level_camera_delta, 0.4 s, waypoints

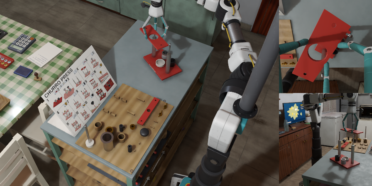R 87 1184 1367, 0 100 0, 87 0 49, 77, tips 0 -56 199, 33 22 199, -32 22 198. Base. Camera 1461, 0 78 62, 100 0 0

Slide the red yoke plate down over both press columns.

R551504530500499500484t500532496i497478497m506477496 B500500500
